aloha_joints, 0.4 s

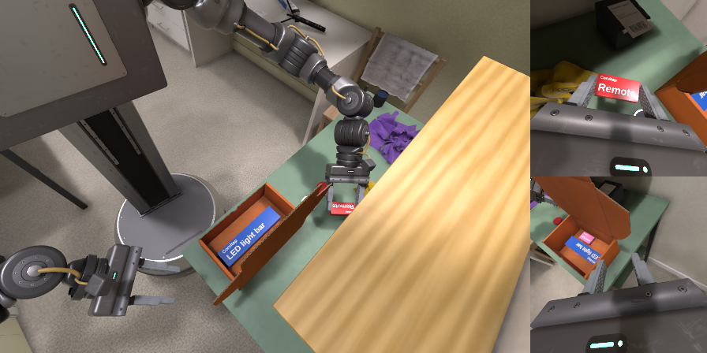R joints 55 36 -76 124 -37 -42 -95, 484 -32 188, 48 63 -62, 80 -60 0, 45. L joints 14 53 -12 85 -53 -4 -137, 558 438 87, 59 -45 -67, -60 -80 0, 73. Torso joints 731. Base. Camera 628 54 720, -38 35 -86, 60 80 6
[0.241, 0.923, -0.210, 1.481, -0.921, -0.065, -2.399, 0.67, 0.957, 0.629, -1.332, 2.160, -0.648, -0.737, -1.659, 0.41, 0.731, 0.000, 0.000, 0.000]

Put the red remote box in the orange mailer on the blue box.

[0.055, 1.055, -0.151, 1.766, -1.001, 0.057, -2.356, 0.64, 0.959, 0.629, -1.332, 2.162, -0.651, -0.738, -1.656, 0.41, 0.731, 0.000, 0.000, 0.000]
